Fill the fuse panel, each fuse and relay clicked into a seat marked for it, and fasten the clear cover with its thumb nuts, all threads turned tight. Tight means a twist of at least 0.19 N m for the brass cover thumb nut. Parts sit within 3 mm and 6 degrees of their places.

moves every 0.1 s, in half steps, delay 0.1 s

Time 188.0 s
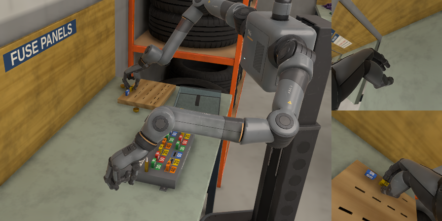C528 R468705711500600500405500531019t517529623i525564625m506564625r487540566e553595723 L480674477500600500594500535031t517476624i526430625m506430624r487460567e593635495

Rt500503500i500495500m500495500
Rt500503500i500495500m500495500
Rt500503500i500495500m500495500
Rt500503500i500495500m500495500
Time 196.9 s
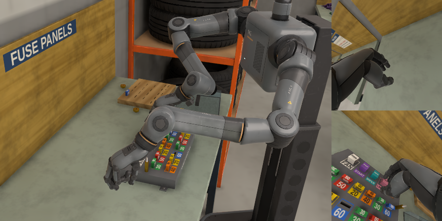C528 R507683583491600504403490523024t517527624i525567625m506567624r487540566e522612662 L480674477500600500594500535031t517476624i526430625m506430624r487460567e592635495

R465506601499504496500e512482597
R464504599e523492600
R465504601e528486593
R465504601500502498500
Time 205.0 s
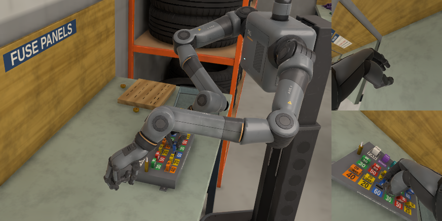C528 R522696562500600501404500526003t517537622i524556625m506556624r486543557e528620640 L480674477500600500594500535031t517476624i526430625m506430624r487460567e592635494

hold
hold
R502506500504498510500
R504514499507496517500
R506520497506496513500
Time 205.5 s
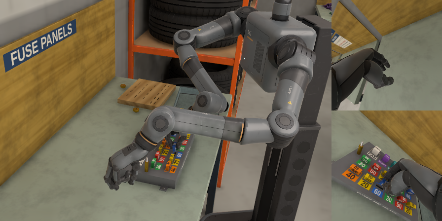C528 R521697562497600502403497526003t517537622i524556625m506556624r486543557e528621639 L480674477500600500594500535031t517476624i526430625m506430624r487460567e592635495

R502524498503498506500
R502528500
R501530504
R500532502e506508497
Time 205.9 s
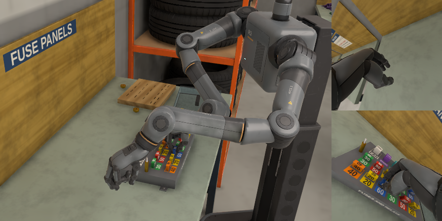C528 R522701562491599504403490524003t517537622i524556625m506556624r486543557e530623636 L480674477500600500594500535031t517476624i526430625m506430624r487460567e593635495

R500530500
R500530500t506538479
R500528500
R498518500
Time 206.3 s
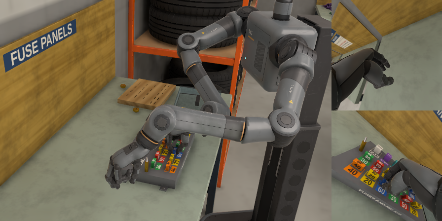C528 R522702562490599503404489524002t516537622i524556625m506556624r486543557e531623635 L481674477500600500594500535031t517476624i526430625m506430624r487460567e592635495

R498508502
R500508502
R500508500
hold
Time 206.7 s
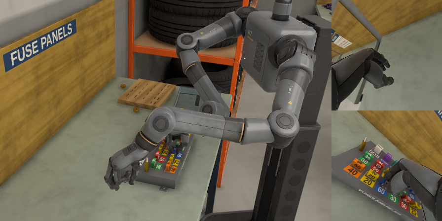C528 R522702562491599504403490524003t516537622i524556625m506556624r486543557e530623636 L480674477500600500594500535031t517476624i526430625m506430624r487460567e593635495

hold
R500506500t505529486i499483492m500486492
Rt501511497i500494498m500495498
R500504500t500499500i500501500m500501500
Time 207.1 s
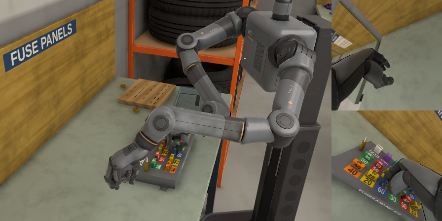C528 R522702562491599504403490524003t516537622i524556625m506556624r486543557e530623636 L480674477500600500594500535031t517476624i526430625m506430624r487460567e593635495

Rt500499500i500501500m500501500
R500502500t500498500i500502500m500501500
R500496500500498500500i500502500m500502500
R500480502500490500500t500495500i501506500m500505500r500499502
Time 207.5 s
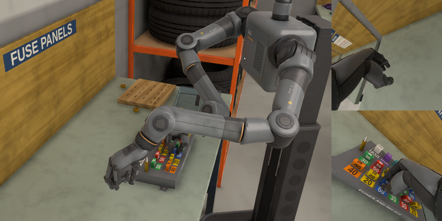C528 R522702562491600504403490524008t516534623i525559625m506558624r486543557e530623636 L480674477500600500594500535031t517476624i526430625m506430624r487460567e593635495

R500464502500480500500t500491500i501508500m500508500r500499505
R499452504502472500500t501492500r500499505e478454524
R499448506502466500500t501496501r500499506e475448535
R498452513502464498500i500501500r500499505e477450542
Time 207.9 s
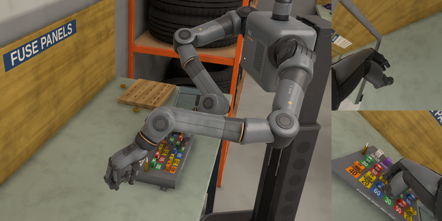C528 R522695562491599503401490510022t516527623i525566625m506565624r487541561e527617640 L480674477500600500594500535031t517476624i526430625m506430624r487460567e593635495

R497456519502464498500r500499504e479452546
R496462525502464500500t500501500e482452552
R497468531502464500500r500500501
R496474537502464500500r500500501
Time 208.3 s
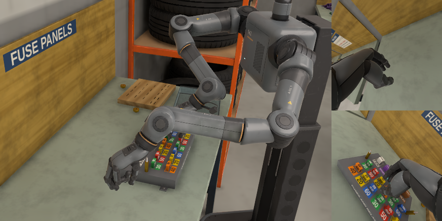C528 R521686566490600502402491482024t517526624i525567625m506567625r487540566e522606650 L480674477500600500594500535031t517476624i526430625m506430624r487460567e593635495

R493482544502464500500
R492488550502464498500
R493492556502464498500e506464582
R492498558502464500500e510464583
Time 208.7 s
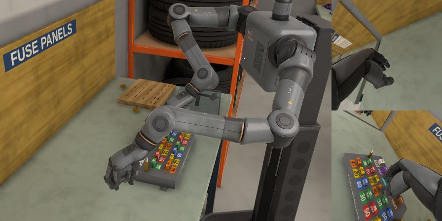C528 R520681575491600501411492456024t517526624i525567625m506567625r487540567e521598666 L480674477500600500594500535031t517476624i526430625m506430624r487460567e593635495

R492500558502464500500
R493500556502464498500
R495500552502464498500
R496500549502464500500
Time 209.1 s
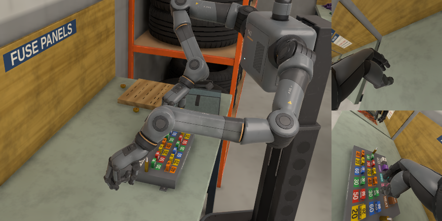C528 R518681586491600500424493435024t517527624i525567625m506567625r487540567e524592684 L480674477500600500594500535031t517476624i526430625m506430624r487460567e593635495

R500500549502464500500e530476556
R503500552502464498500e533474553
R505500554502466498500t500498500i500502500m500503500e535474551
R509500553502464498500t500495500i500505500m500505500e534472545
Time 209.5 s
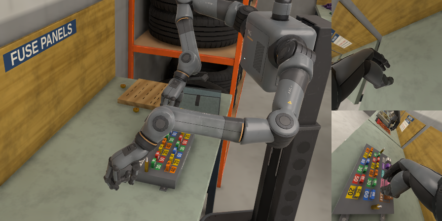C528 R518681599492600499448494415024t517527624i525567625m506567625r487540567e531587698 L480674477500600500594500535031t517476624i526430625m506430624r487460567e593635495

R511500553502464498500e535474541
R513502555502464500500e534470533
R516500556502464500500
R518500556502464498500
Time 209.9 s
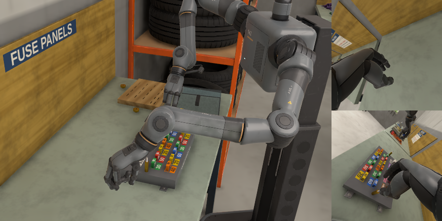C528 R520681611493600497473495404033t517522624i526572625m506572625r487540567e538581707 L480674477501600500594500535031t517476624i526430625m506430624r487460567e593635495

R520500556502466498500
R518500546502474498500
R513498530502480500500e514486508
R511500529502482500500e515502516
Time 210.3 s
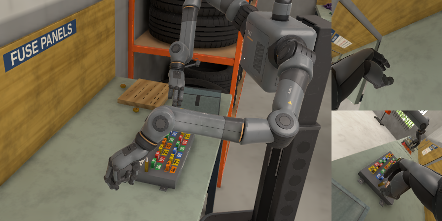C528 R524681622494600496498496400033t517522624i526572625m506572625r487540567e545574711 L480674477500600500594500535031t517476624i526430625m506430624r487460567e592635495

R512504534504482497500e517506519
R520504545504476497500e524506524
R528502556502468498500e536508532
R533500563502464500500e545514537
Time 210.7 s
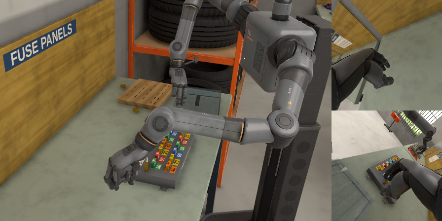C528 R527681630495600497514497401034t517522624i526572625m506572625r487540567e549575716 L480674477501600500594500535031t517476624i526430625m506430624r487460567e593635495

R535500563502464500500e547516537
R532500559504464497500e540516530
R532500555504464497500e534516523
R529500554502464500500e536516522
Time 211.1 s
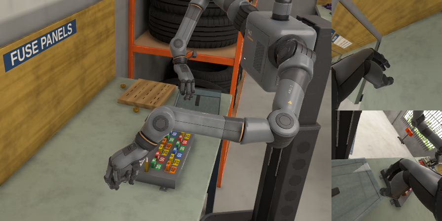C528 R534681644496600497540499408034t517522624i526572625m506572625r487540567e559579724 L480674477500600500594500535031t517476624i526430625m506430624r487460567e592635495

R531500552502464500500e534514519
R531500552502464498500e527510514
R531500552502464498500e527508514
R531500553502464500500e528506511
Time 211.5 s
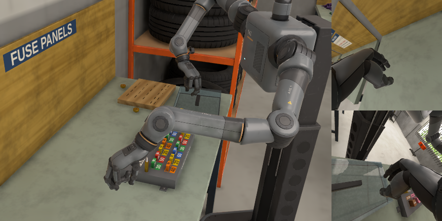C528 R541681656497600497563499423034t517522624i526572625m506572625r487540567e567581728 L480674477500600500594500535031t517476624i526430625m506430624r487460567e593635495

R531502553504462499500
R528504548502464498500
R526510544502464498500
R522518537502464500500
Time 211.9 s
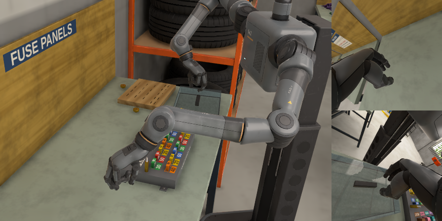C528 R548681668499600498582500443034t517522624i526572625m506572625r487540567e572582730 L480674477500600500594500535031t517476624i526430625m506430624r487460567e592635495

R520526531502464500500
R514532522502464498500
R509536515504464497500
R503532508502472500500
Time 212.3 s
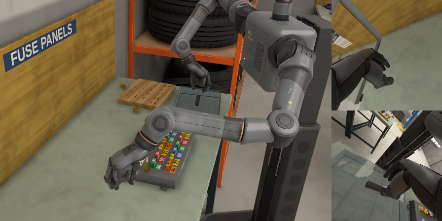C528 R552687675500600499595500468034t517522624i526572625m506572625r487540567e569583730 L480674477500600500594500535031t517476624i526430625m506430624r487460567e592635495

R502524502502482500500
R502514500502490500500
hold
hold
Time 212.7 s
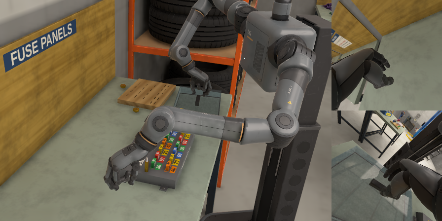C528 R553692676500600500599500483034t517522624i526572625m506572625r487540567e563585727 L480674477500600500594500535031t517476624i526430625m506430624r487460567e593635495

hold
hold
R496510499498500500500
R493522495
R495530495
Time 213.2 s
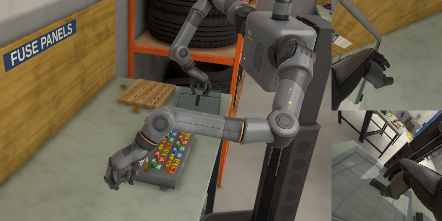C528 R552693676500600500599500484034t517522624i526572625m506572625r487540567e562586727 L480674477500600500594500535031t517476624i526430625m506430624r487460567e593635495

R498532498t500504500i500496500m500497500
R500526500t500506500i499494500m500495500
R500518500i499494500m500495500
Rt500505500i499494500m500495500
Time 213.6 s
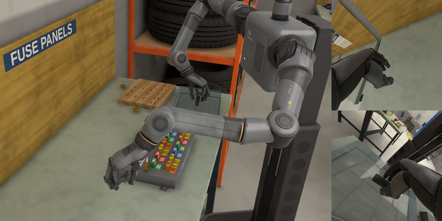C528 R552700676500600499599499484028t517525624i526569625m506569625r487540567e557589725 L480674477500600500594500535031t517476624i526430625m506430624r487460567e593635495

R500502500t500504500i499494500m500495500
Rt500504500i499494500m500495500
Rt500504500i499493499m500495500
Rt500499500i500499499m500495500
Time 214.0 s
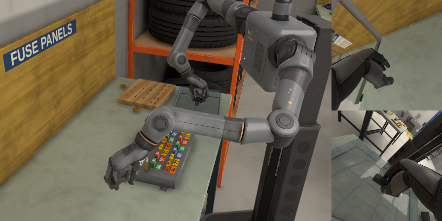C528 R552701675500600499599500484018t517529624i525563625m506564625r487540567e557590725 L480674477500600500594500535031t517476624i526430625m506430624r487460567e593635495

Rt501509497i500494498m500497498
Rt503526491i499487496m500490495r500500498
Rt505540481i498480492m500484491r500500497
Rt506542479i498478490m500482490
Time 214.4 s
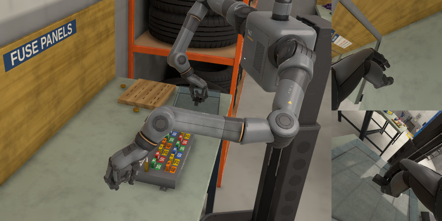C528 R552701676500600499599500484014t517530623i525561625m506561624r487540566e557590725 L480674477500600500594500535031t517476624i526430625m506430624r487460567e593635495

Ri498477490m500481490r500500497
R500496500r500500497
R500484500i498477490
R500466500r500500497
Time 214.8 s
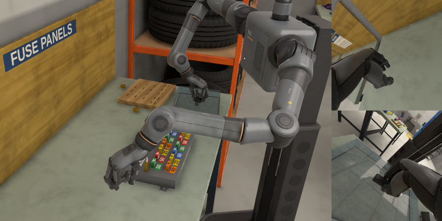C528 R552701676500600499599500484013t516532623i525560625m506561624r487540562e557590725 L480674477500600500594500535031t517476624i526430625m506430624r487460567e593635495

R502438500
R502412500
R502398498r500501498
R499396494
